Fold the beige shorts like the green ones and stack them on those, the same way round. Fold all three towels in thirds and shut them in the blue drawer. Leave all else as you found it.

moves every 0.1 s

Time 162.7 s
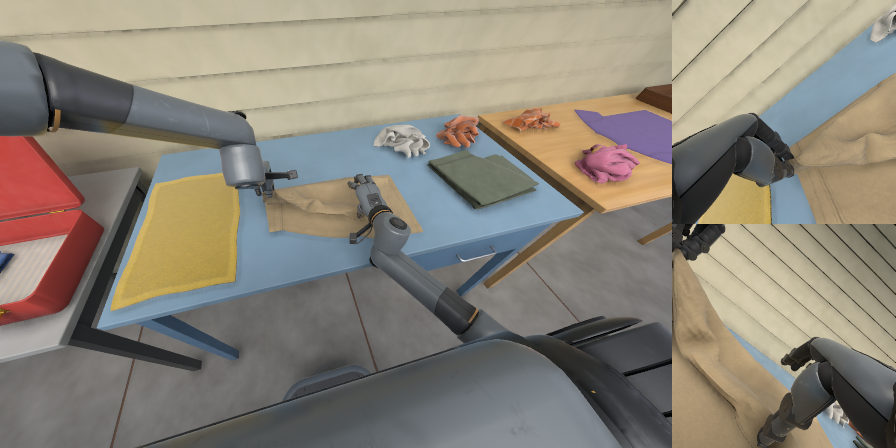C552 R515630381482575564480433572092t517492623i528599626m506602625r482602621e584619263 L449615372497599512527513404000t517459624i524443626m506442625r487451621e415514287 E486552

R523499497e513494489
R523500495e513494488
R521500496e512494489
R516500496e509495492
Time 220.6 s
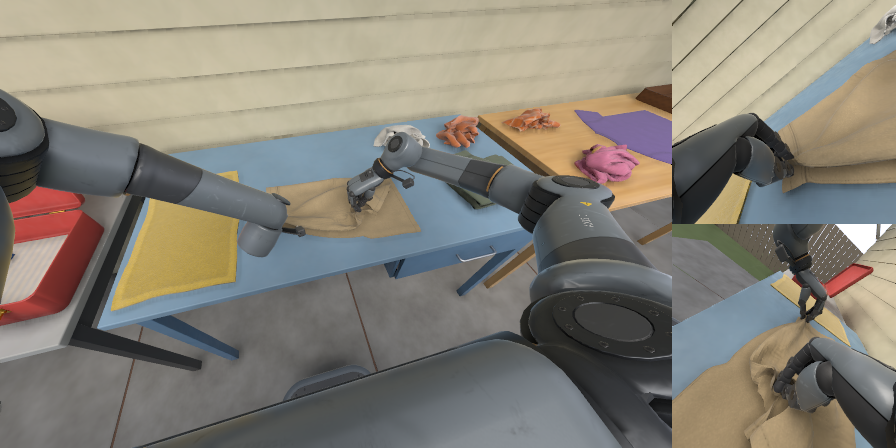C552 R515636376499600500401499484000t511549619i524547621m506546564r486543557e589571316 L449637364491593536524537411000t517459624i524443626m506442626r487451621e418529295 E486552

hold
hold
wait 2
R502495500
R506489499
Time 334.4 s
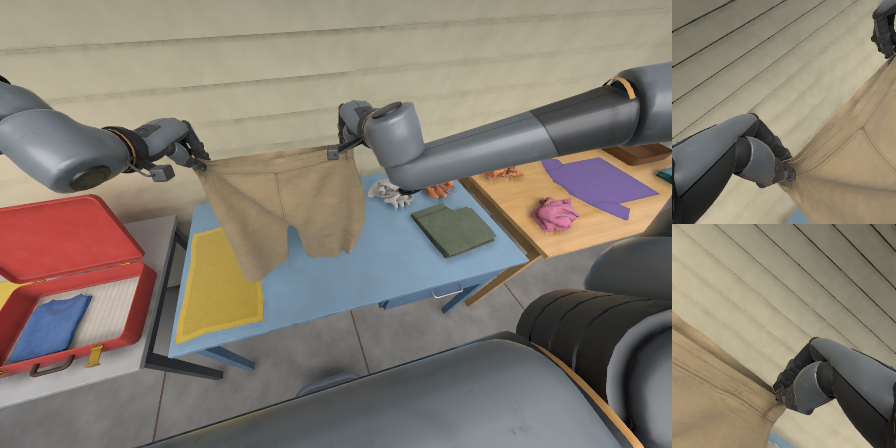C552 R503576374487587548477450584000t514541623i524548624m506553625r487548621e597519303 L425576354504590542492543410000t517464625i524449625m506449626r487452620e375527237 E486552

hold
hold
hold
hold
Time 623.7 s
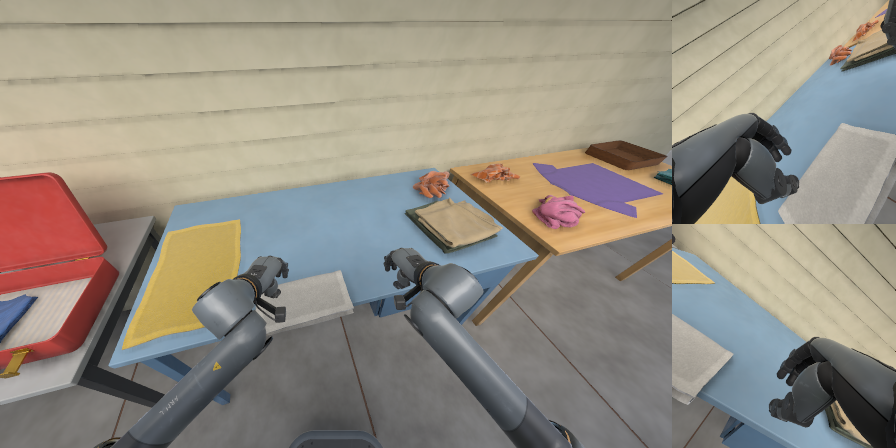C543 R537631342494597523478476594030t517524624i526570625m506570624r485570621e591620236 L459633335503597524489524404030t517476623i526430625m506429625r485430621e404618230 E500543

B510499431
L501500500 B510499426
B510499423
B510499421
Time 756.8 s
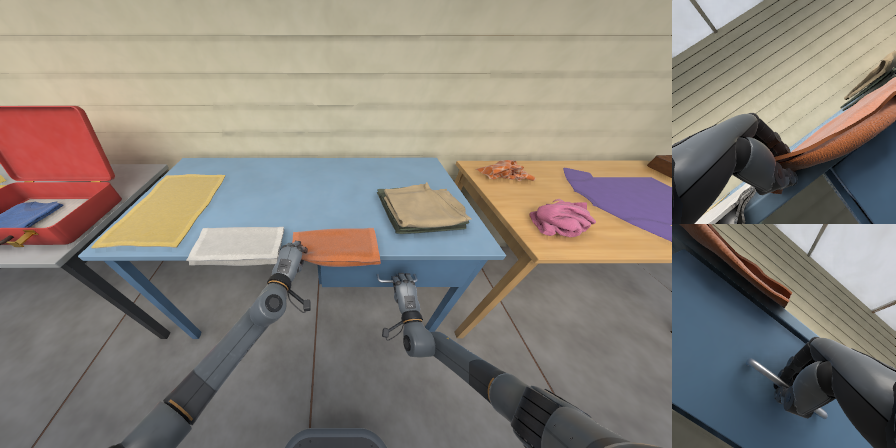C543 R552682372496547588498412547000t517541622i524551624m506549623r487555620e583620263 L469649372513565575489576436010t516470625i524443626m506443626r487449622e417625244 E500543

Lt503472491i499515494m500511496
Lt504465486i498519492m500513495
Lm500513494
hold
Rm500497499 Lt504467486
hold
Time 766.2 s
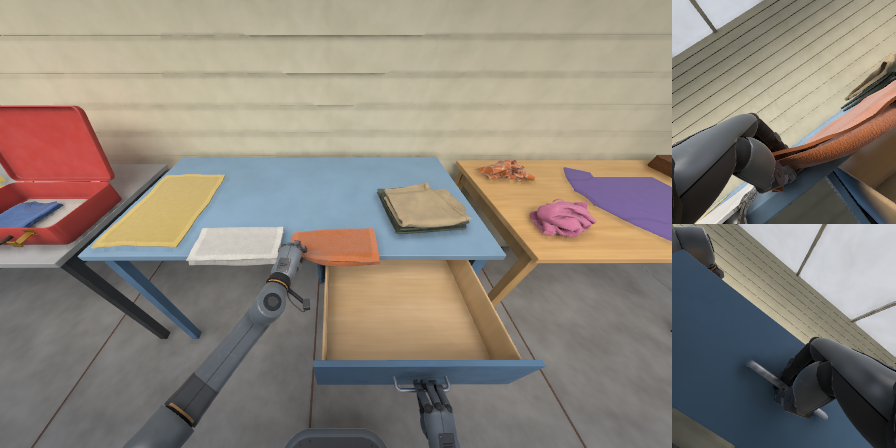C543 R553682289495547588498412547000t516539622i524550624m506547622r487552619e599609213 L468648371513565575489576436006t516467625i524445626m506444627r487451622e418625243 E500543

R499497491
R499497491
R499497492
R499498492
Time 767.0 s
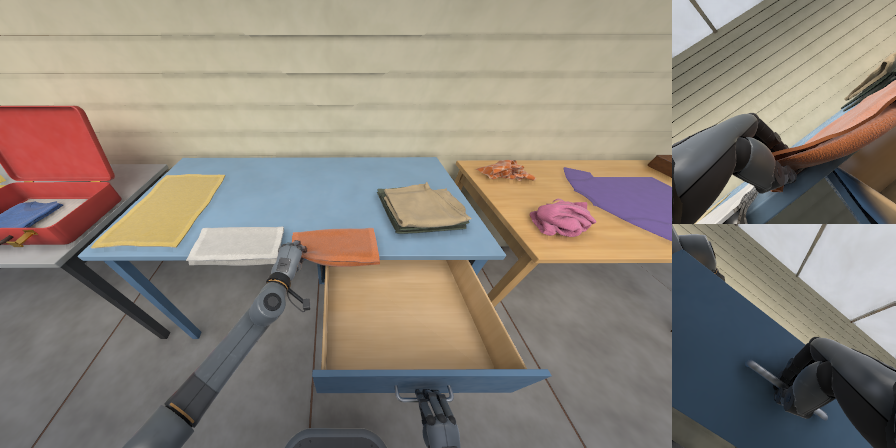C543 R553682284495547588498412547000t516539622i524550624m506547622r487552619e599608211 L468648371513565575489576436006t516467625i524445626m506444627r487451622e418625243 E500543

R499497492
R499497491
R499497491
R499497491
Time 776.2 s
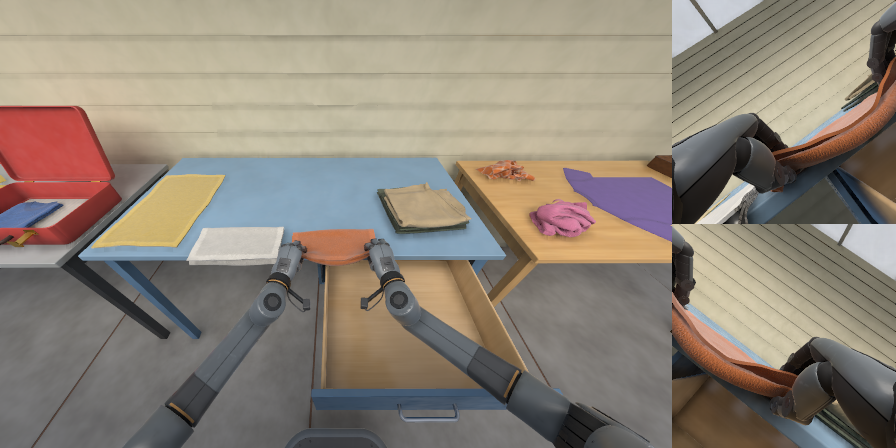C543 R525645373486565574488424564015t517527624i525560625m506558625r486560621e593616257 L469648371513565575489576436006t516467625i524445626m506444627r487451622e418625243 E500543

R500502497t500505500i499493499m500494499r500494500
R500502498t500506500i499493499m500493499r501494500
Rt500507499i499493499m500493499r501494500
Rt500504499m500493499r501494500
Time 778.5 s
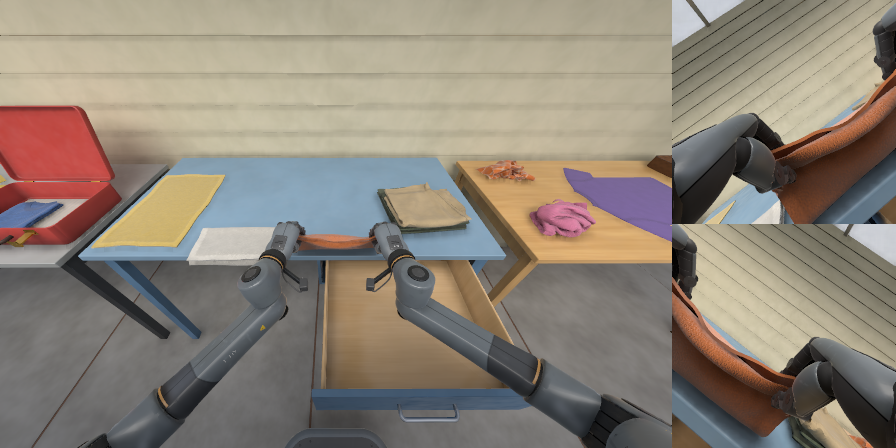C543 R526623370487572568487431571004t517531624i524552625m506552626r487548621e602608259 L469625369511572568488569429006t516467625i524445626m506444626r487451622e410621248 E500543

R509471486495501499500m500488494 L510472486495500501500
R514480483495500499500 L515480482495500501500
R520491481495500499500t504535486m500488494 L521490480495500501500
R526497480496500499500i499482492e523476481 L525497481496500501500
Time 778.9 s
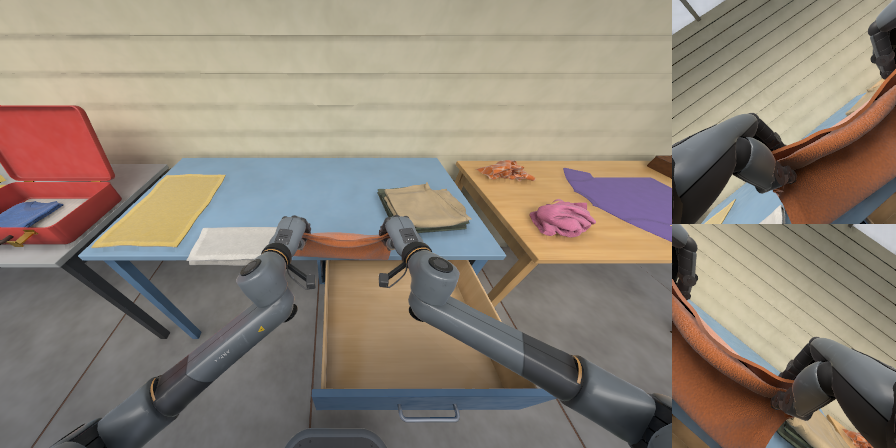C543 R533614363488577562486436576004t517530625i524550625m506551626r487548621e611600256 L476617362510577563488563424006t516467625i524445625m506445626r487451621e408620251 E500543

R528499482497500499500 L527499482497500501500
R529499485497500499500m500488494 L528499485497500501500
R530499487497500500500 L529499486497500500500
R531500489497500500500 L530499489497500500500e519504510
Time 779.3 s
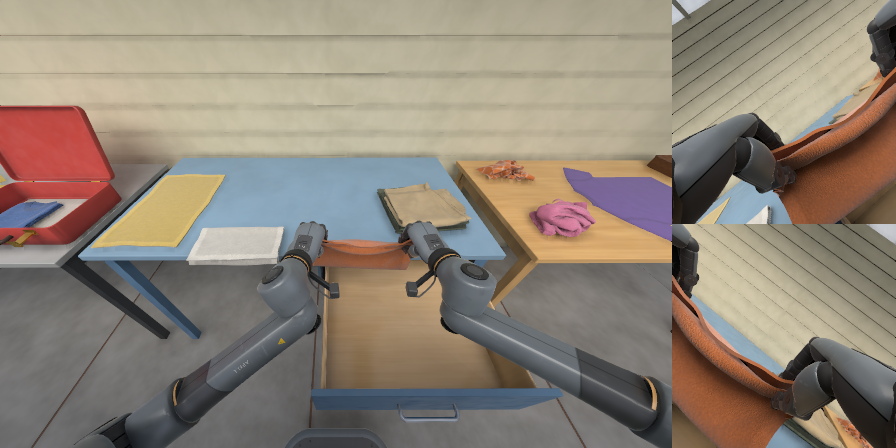C543 R545614356489580559485440579004t517530625i524550625m506550626r487548621e619589246 L488616355510580559487560421006t516467625i524446625m506445626r487452621e415623253 E500543

R532500491497500499500t504536486 L532500492497500501500e521503514
R531504496497500499500 L531504496497500501500
R531509499 L530509499
R529514500t504537485i499482491 L528514500498501500500
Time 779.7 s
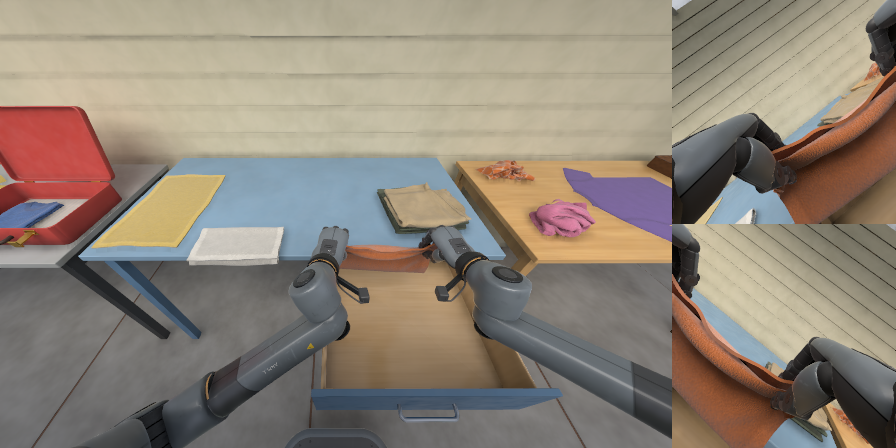C543 R558616354489582556485443581004t517530625i524550625m506550626r487548621e623580238 L502618353509582556487557419006t516468625i524446625m506445626r487452621e425625258 E500543

R527519500499501499500 L526518500
R524523500498501499500 L524523500498500500500
R521525500e496510490 L521525500e512502503
R517528500499500500500e493516491 L515528501499500500500
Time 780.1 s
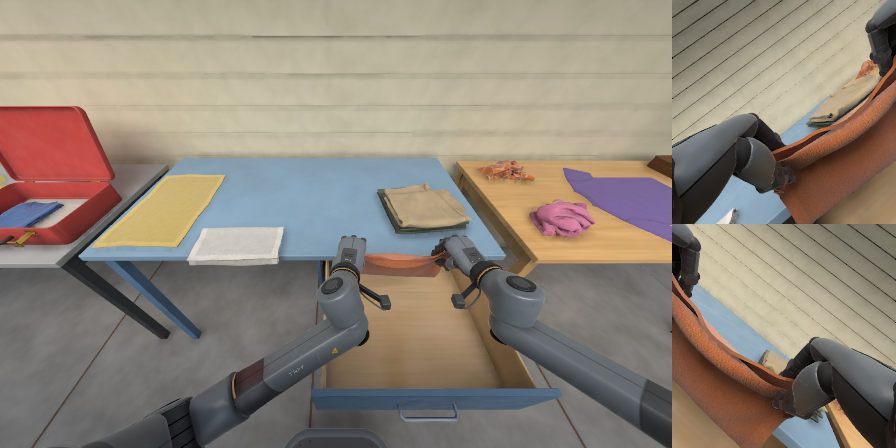C543 R569626354490583554485445582004t517530625i524551625m506551626r487548621e622584232 L512627353509583554487555418006t516468625i524446625m506445626r487452621e432626260 E500543

R512530500 L510530501t505465485
R507531501 L507532501
R504532502 L505532502499501500500
R503533504 L503533504
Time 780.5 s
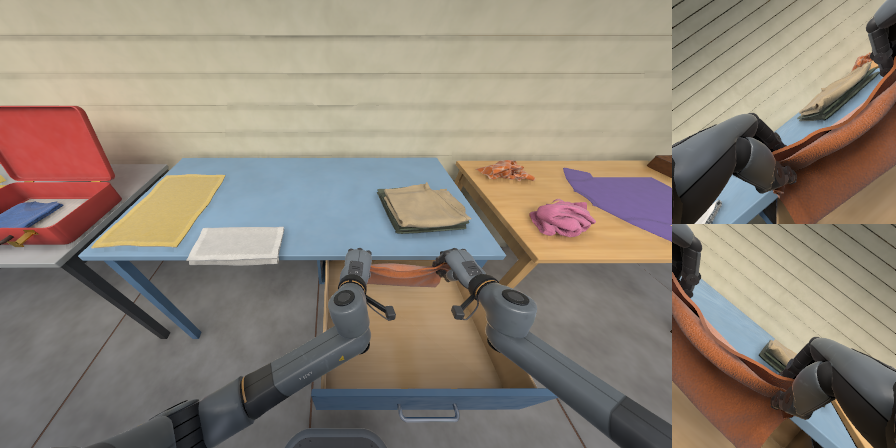C543 R573639355490584554485445582004t517530625i524551625m506551626r487548621e615596229 L516641354509584554486555417006t516468625i524446625m506445626r487452621e434626259 E500543

R502532504 L501533505e500499501
R501526503 L500528504e500499502
R500519502 L500520503e501500502
R500511501 L500511501
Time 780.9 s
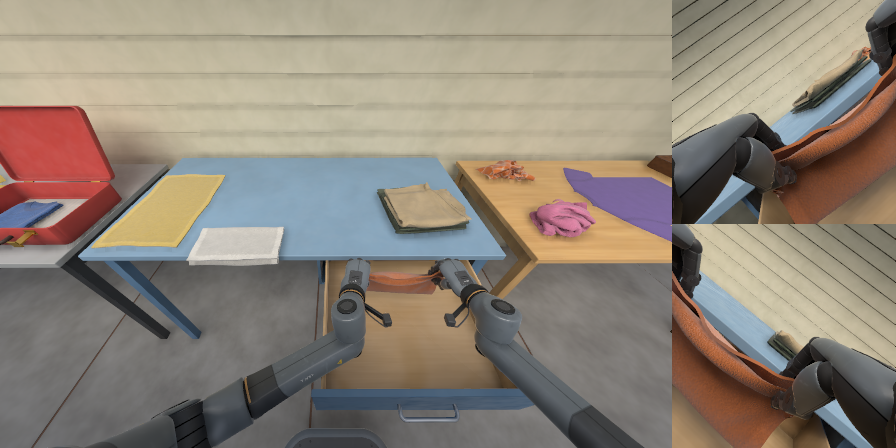C543 R573651356490584554485445582003t517530625i524551625m506551626r487548621e607606227 L517653355509584554486555417006t516468625i524446625m506445626r487452621e435626259 E500543

R500504500499500500500
R500500500
hold
hold
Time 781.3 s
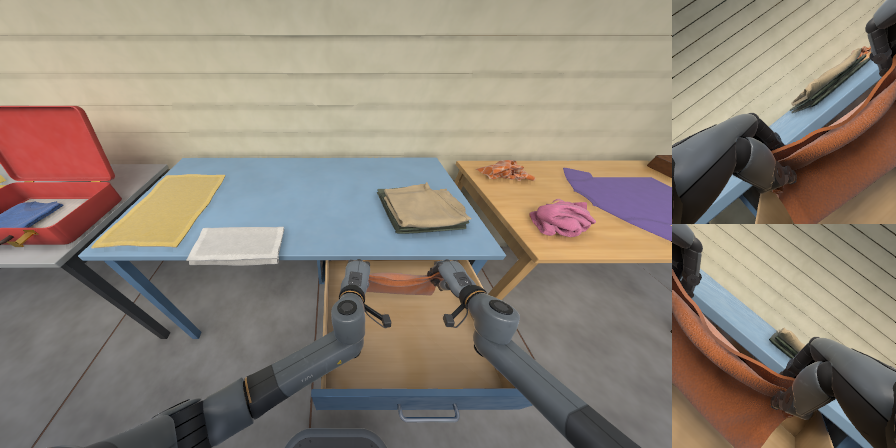C543 R573652356490584553485446583003t517530625i524551625m506551626r487548621e607606228 L517654355509584554486555417006t516468625i524446625m506445626r487452621e435626259 E500543

hold
L500500501
L500500502
hold
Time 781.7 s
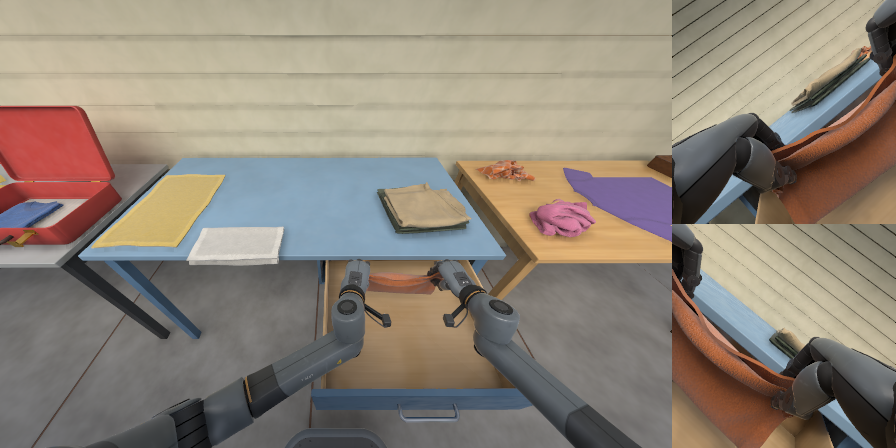C543 R573652356490584553485446583003t517530625i524551625m506551626r487548621e607606228 L517654356509584554486555417006t516468625i524446625m506445626r487452621e435626259 E500543

hold
hold
hold
hold
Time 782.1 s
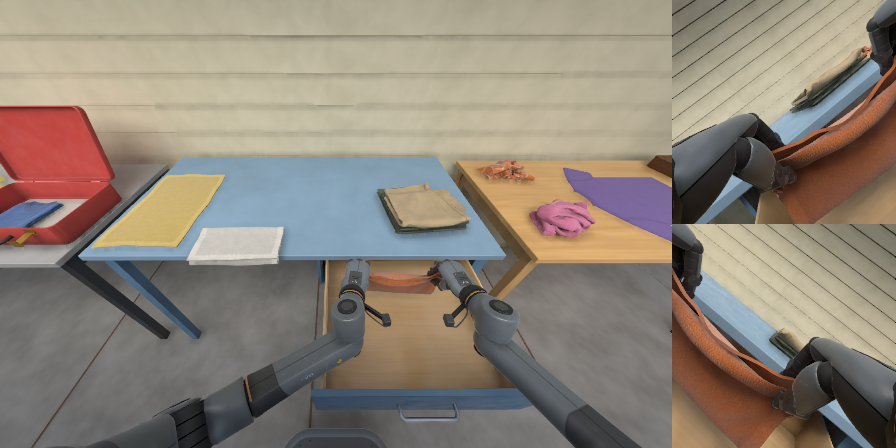C543 R573652356490584553485446583003t517530625i524551625m506551626r487548621e607606228 L517654356509584554486555417006t516468625i524446625m506445626r487452621e435626259 E500543

hold
hold
hold
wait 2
R500501504503499500500 L499501504502499500500
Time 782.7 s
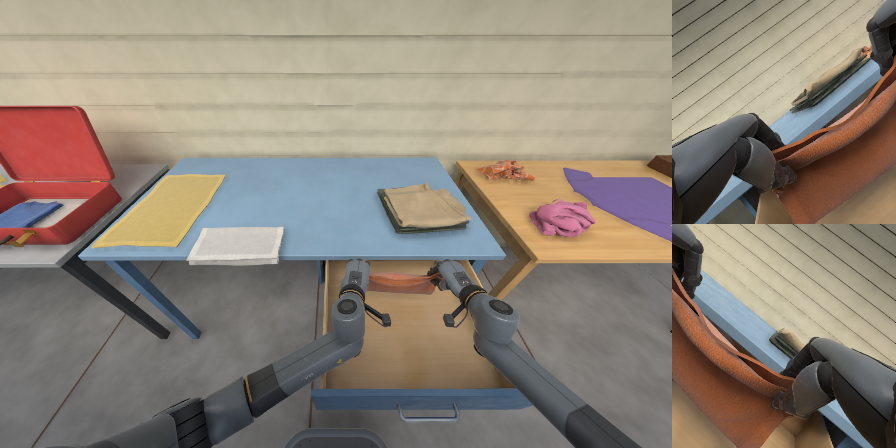C543 R573652356490584553485446583003t517530625i524551625m506551626r487548621e607606228 L517654356509584554486555417006t516468625i524446625m506445626r487452621e435626259 E500543

R500502509506499501500 L499503508505499499500
R500506512509500502500 L499507512509500498500
R500510514511500502500 L499510514511500498500
R500516511511500502500 L499515512511500498500
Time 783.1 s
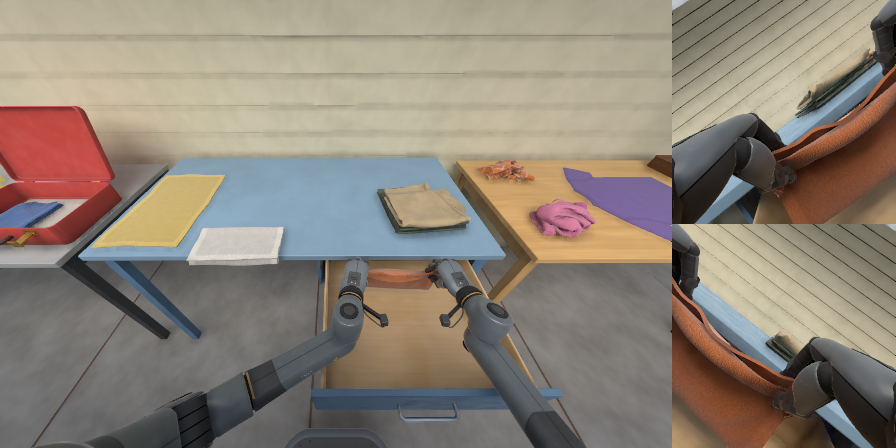C543 R574654362488576563486435575003t517531625i524551625m506551626r487548621e588621227 L517656361510576564488564425006t516467625i524446625m506445626r487452621e435625262 E500543

R499518507510501502500 L500517509510500498500
R499519503 L500519503
R499517499500500500500 L500517498500501500500
R500500499500500500500 L500497500500500500500
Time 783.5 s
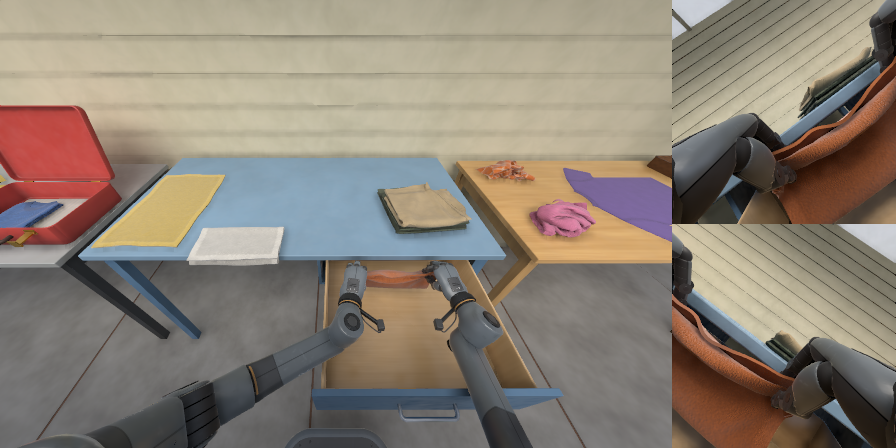C543 R574658364487570570487429569003t517531625i524551625m506551626r487548621e572627230 L517664363511571570489571430005t516467625i524445625m506445626r487451621e436624265 E500543

hold
hold
R500501500
hold
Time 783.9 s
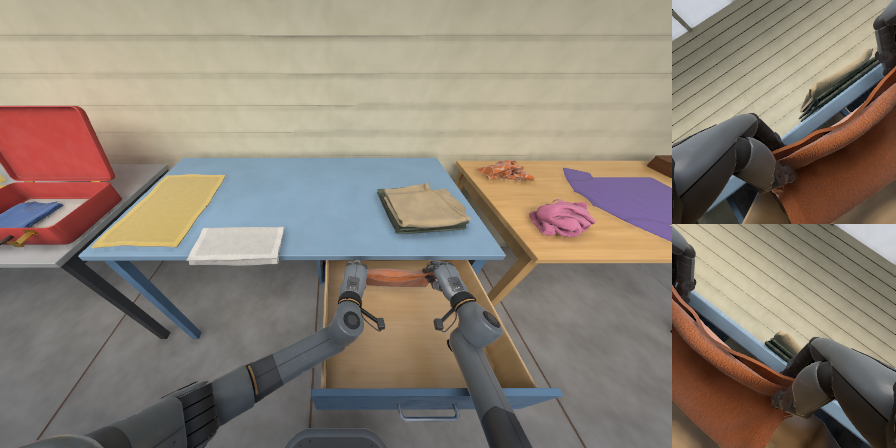C543 R574658364487570570487428569003t517531625i524551625m506551626r487548621e572627230 L517661364511570570489571431005t516467625i524445625m506445626r487451622e436624265 E500543

hold
hold
hold
hold
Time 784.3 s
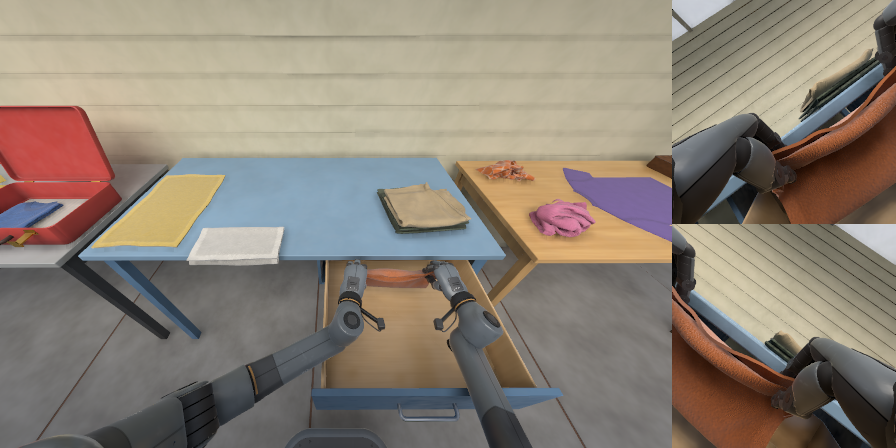C543 R574658364487570570487428569003t517531625i524551625m506551626r487548621e572627230 L517661364511570570489571431005t516467625i524445625m506445626r487451622e436624265 E500543

hold
hold
hold
hold
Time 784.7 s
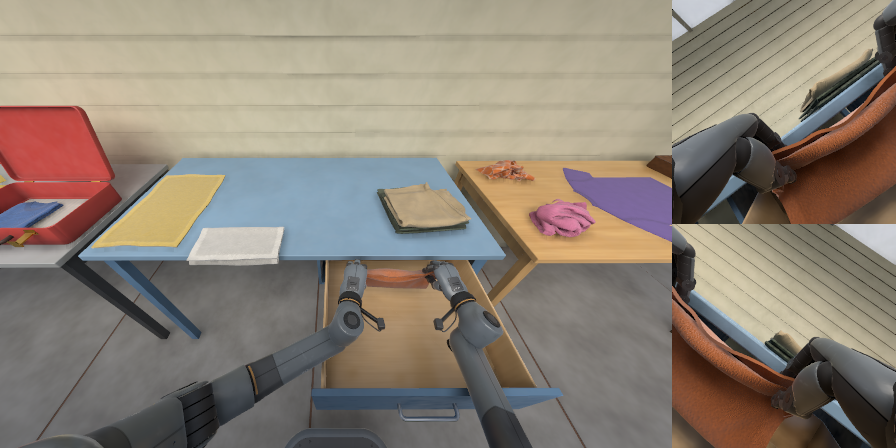C543 R574658364487570570487428569003t517531625i524551625m506551626r487548621e572627230 L517661364511570570489571431005t516467625i524445625m506445626r487451622e436624265 E500543

hold
hold
hold
hold
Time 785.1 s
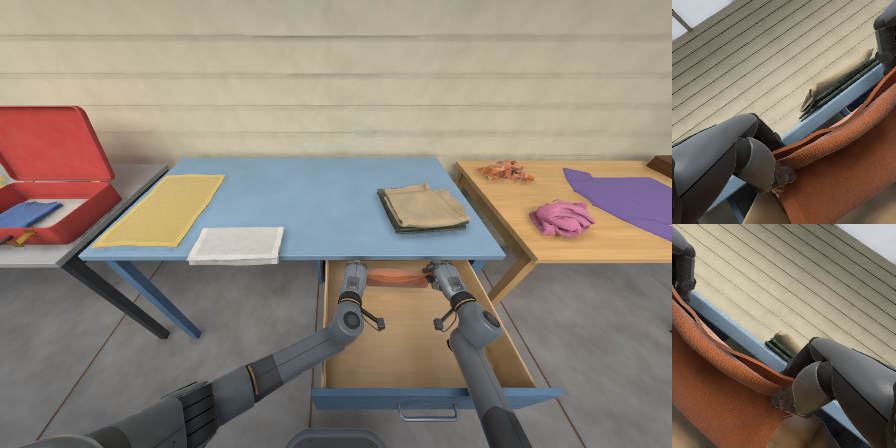C543 R574658364487570570487428569003t517531625i524551625m506551626r487548621e572627230 L517661364511570570489571431005t516467625i524445625m506445626r487451622e436624265 E500543

hold
hold
R500500499496500500500 L501499500497500501500
R500500498493500499500 L501498499494500501500
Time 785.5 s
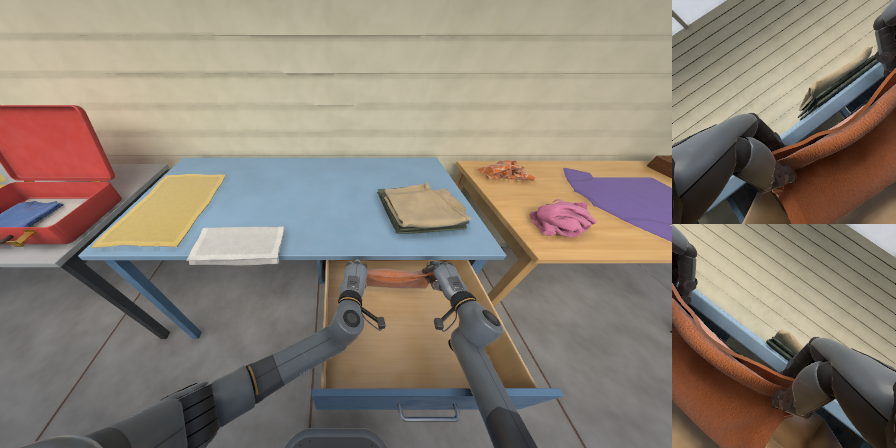C543 R574658364487573568487431571003t517531625i524551625m506551626r487548621e574627229 L517661363511572568489569429005t516467625i524445625m506445626r487451621e436625265 E500543

R500498497490500498500 L501497497490500502500
R499498496487500498500 L501497495487500502500
R499499496485499498500 L501499495486500502500e503500498
R499502496485499498500 L501502496485500503500e500497507
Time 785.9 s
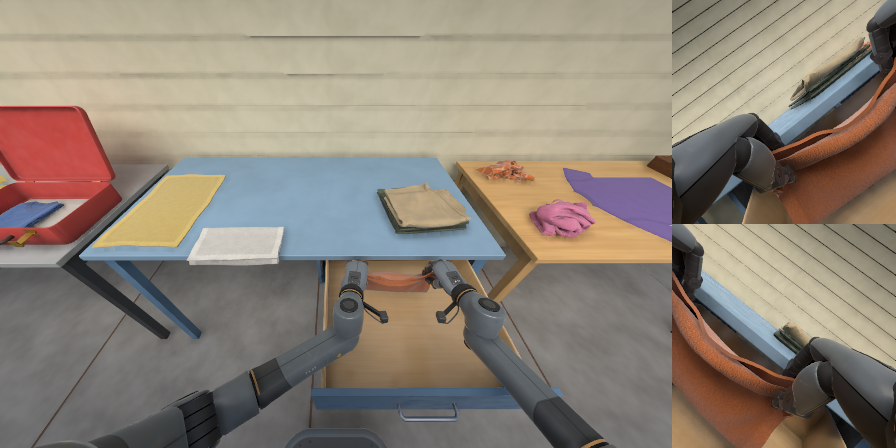C543 R573659362490585552484447583003t517531625i524551625m506551626r487548621e599614232 L517661361509584553487554417005t516468625i524446625m506445626r487452621e438626262 E500543

R500507496485500497500 L501506497485500503500e501497509
R500510495485500497500 L500510495485500503500e501497509
R501508491485500497500 L500509491486500503500e498496511
R501506486486500497500 L500507487487500502500e498497508
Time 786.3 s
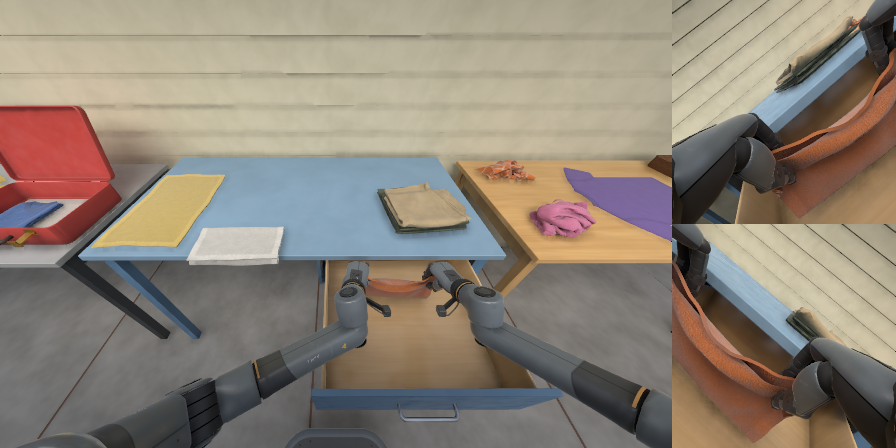C543 R573663358493594533483467593003t517531625i524551625m506550626r487548621e617592246 L517665357505594534485534407005t516468625i524447625m506446626r487452621e437624266 E500543

R501505484487500497500 L500506484487500502500e497497507
R500505484488499498500 L501506484488501502500e496495508
R500507485490499498500 L501507485490501502500e497497505
R500509485492500498500 L499508486491500502500
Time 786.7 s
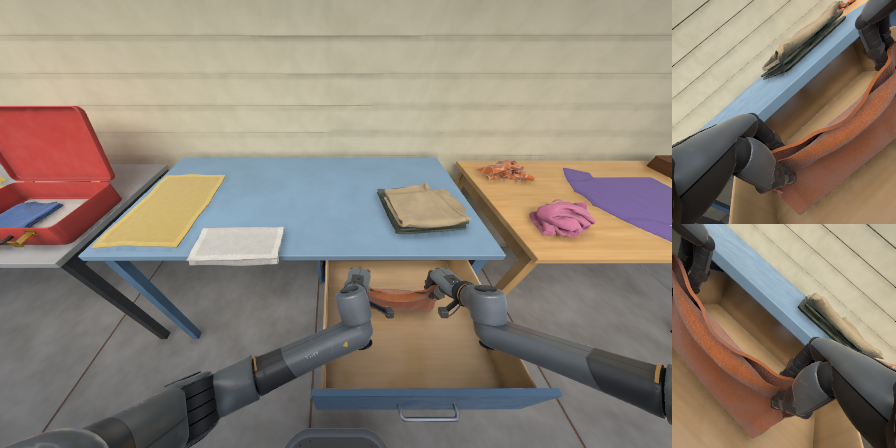C543 R574666350497598517482482597003t517530625i524550625m506550625r487548621e622580253 L517668350503598518484518403005t516468625i524447625m506446625r487452621e436623269 E500543

R499510486492500499500 L499510486492500502500
R500510487492500499500 L500510487493500501500
R500508490494500499500 L500509490494500501500
R500506493496500499500 L500507493496500501500
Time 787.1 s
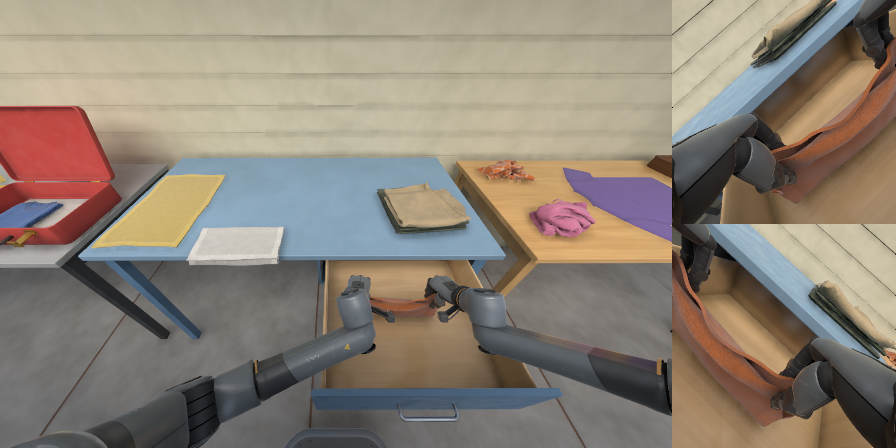C543 R574670345498600508482492598003t517530625i524550625m506550625r487548621e622577255 L517672345501600509484509402005t516468625i524447625m506446625r487452621e437624267 E500543

R500504496 L500504497498500501500
L500501499
L500499500499500500500
hold
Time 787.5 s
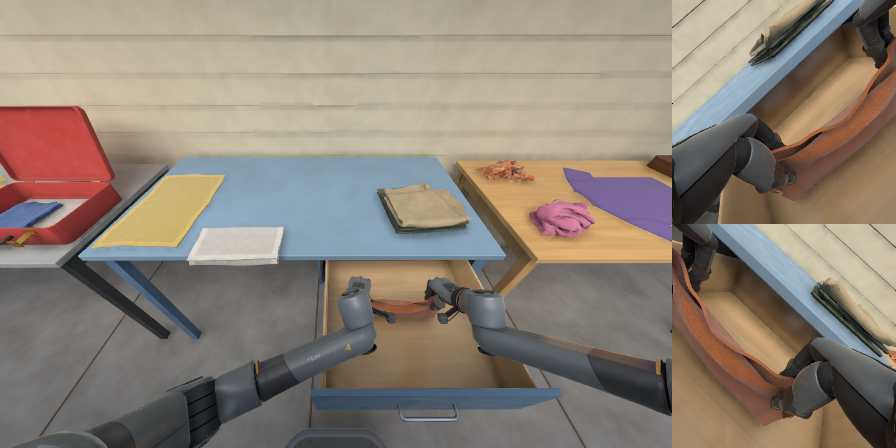C543 R574671344498600507482493598003t517530625i524550625m506550625r487548621e622576256 L517673344501600507484507402005t516468625i524447625m506446625r487452621e437624267 E500543

hold
hold
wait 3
R500502497498499500500 L499503497499500500500
R500505493497499499500 L499505493498500501500
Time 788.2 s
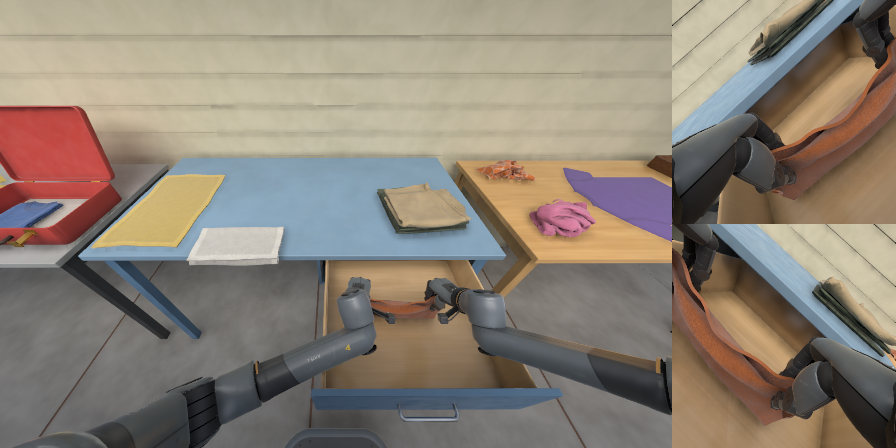C543 R573672344498600505481494598003t517530625i524550625m506550625r487548621e622576256 L517674343501600506484506402005t516468625i524447625m506446625r487452621e437624267 E500543

R500507490496500499500 L500508489496500501500
R500510487495500499500 L500511487495500501500
R500511486495500499500 L500512487495500501500
R500513485495500499500 L500512487494500501500
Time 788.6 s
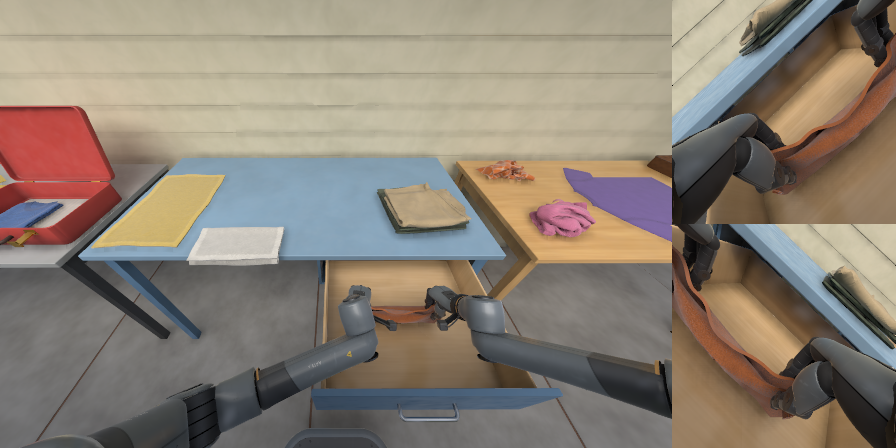C543 R574676338500600499482501598003t517530625i524550625m506550625r487548621e622576256 L517678338500600500484500401005t516468625i524447625m506446625r487452621e438625265 E500543

R500513486495500499500 L500513487494500501500
R500513487494500499500 L500513487494500501500
R500513488494500499500 L499513488494500501500
R499513488494500499500 L500514488494500501500
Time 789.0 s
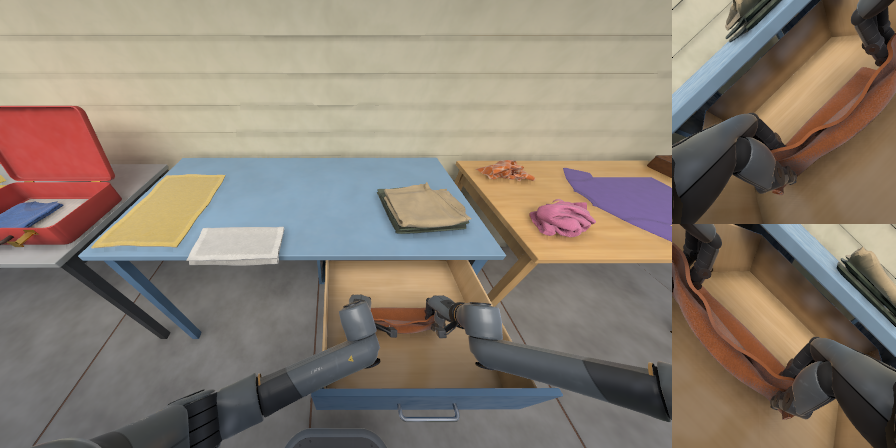C543 R574682332501600491482509598003t517530625i524550625m506550625r487548621e622577257 L517684332498600491484491402005t516468625i524447625m506446625r487452621e439626263 E500543

R499514488494500499500 L500514489495500501500e501500500
R500514489495500499500 L500513489495500501500
R500511491496500499500 L500512491495500501500
R500508494496500499500 L500509494496500501500
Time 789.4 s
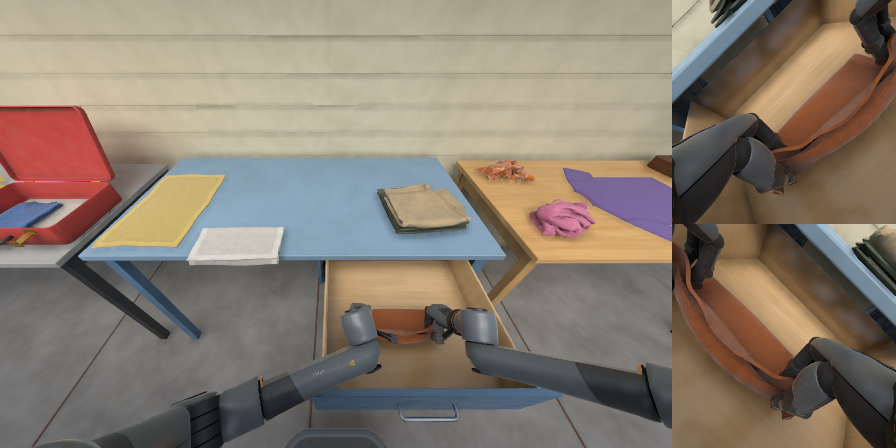C543 R574687327503599484482516597003t517530625i524550625m506549625r487548621e621579258 L518689327497599484484484403005t516468625i524447625m506447625r487452621e440626262 E500543

R500504497
hold
hold
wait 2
Rt503532488i499487494m500494497r500504501 Lt504469488i499512495m500507497r500497501
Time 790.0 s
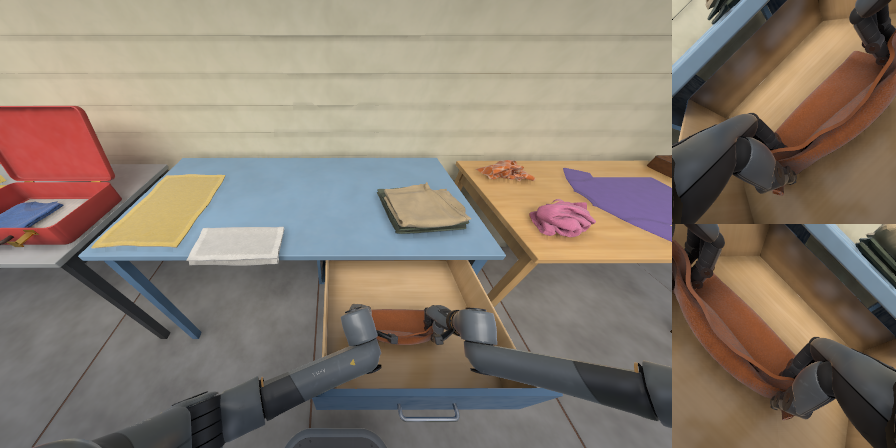C543 R573688327503598483482518597003t517530625i524550625m506549625r487548621e621579259 L518690327497599483484483403005t516468625i524447625m506447625r487452621e440626262 E500543

Rt501510496i501508501m500513501r499515503 L500500499t502492497i501493501m500490501r498482503
Rt500483499i502527502m500535502r497532502 Lt500519500i503471501m500472501r497465501
Rt500471499i504538500m500537500r497534500 Lt500530499i503468500m500468500r497463499
Rt500467499i503534498m500527498r498523498 Lt500534498i503473498m500476498r498476497
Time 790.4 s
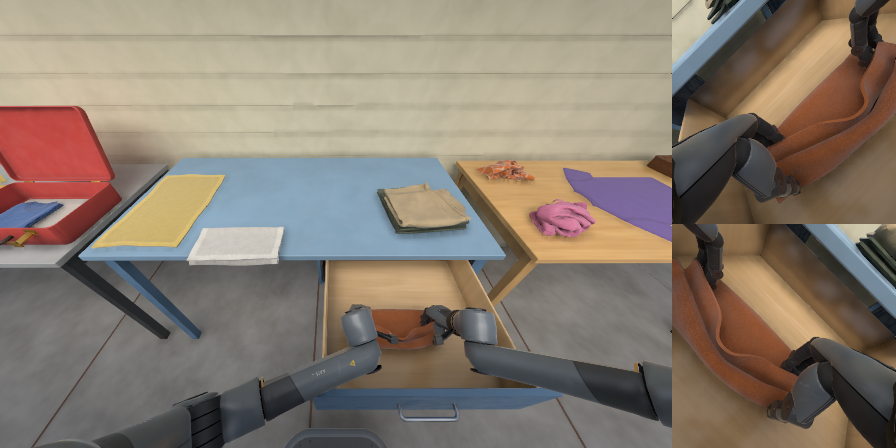C543 R574688327503598483482518597053t517512625i527580626m506583626r484580623e621579259 L517690327497599483484483403052t516488625i527419626m506418626r484417623e440626262 E500543

Rt500483499i502518498m500512498r499509498 Lt500517498i501485498m500486498r499488498
Rt500496499i500505499m500504499r499507499 Lt501504499i501494499m500494499
Rt500502500i500499500 Li500498500
hold
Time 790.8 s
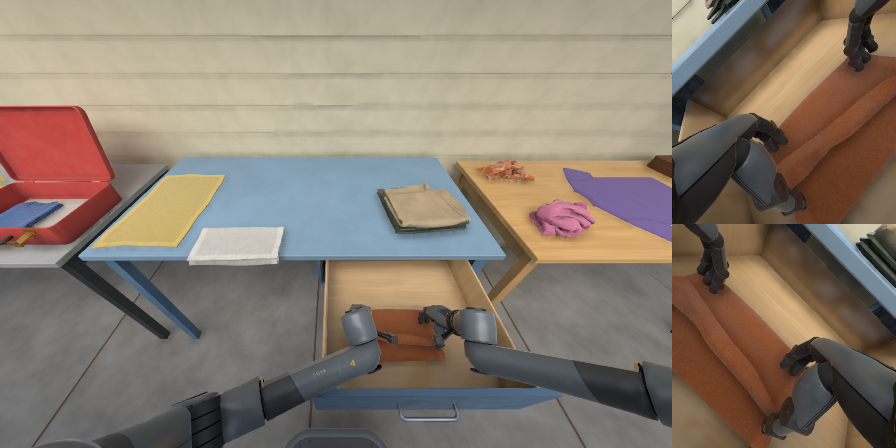C543 R574688327503598483482518597071t517503624i528590625m506590625r484589621e621579259 L518690327497599483484483403071t517497624i528410624m506410625r484410621e440626262 E500543

R500499499 Lt500499500
L500499499
R500498498499500500500 L500498498499500500500
R500498498498500500500 L499498498498500500500
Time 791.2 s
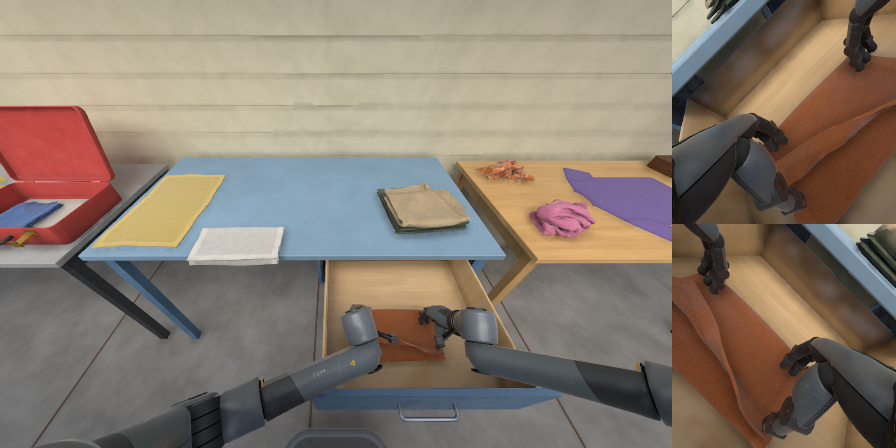C543 R574688326503598482482519597070t517503624i528590625m506590625r484590621e621578259 L518690326497598482484482403070t517496624i528410625m506410625r484410621e440626262 E500543

R500498498498500499500 L499498498498500500500
R500498498498500499500e501493505 L500498498498500500500
R500497498 L501498497498500500500
R500497498498500500500 L501498498498500500500
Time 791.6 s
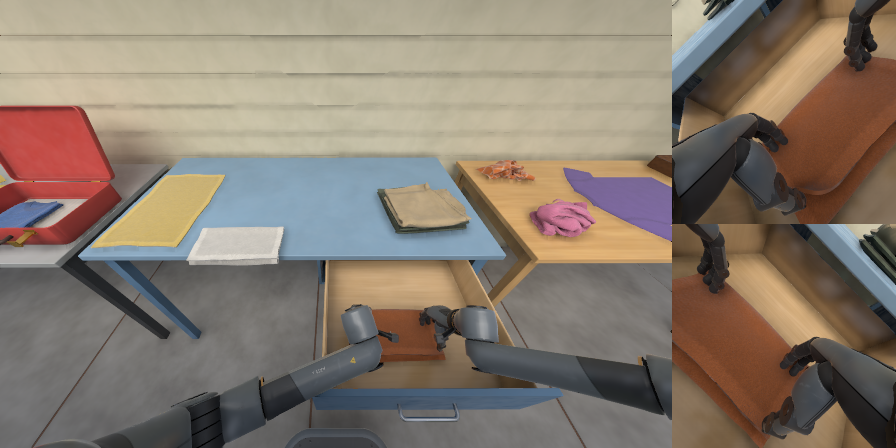C543 R574686325504598479482521596070t517503624i528590625m506590625r484590621e621576260 L518689325497598479484479404070t517496624i528410625m506410625r484410621e440626262 E500543

R500498498498500500500 L500498498498500501500
R499498498498500500500 L500498498
R499498498498500500500 L500498498498500500500
R500498498 L500498497498500500500
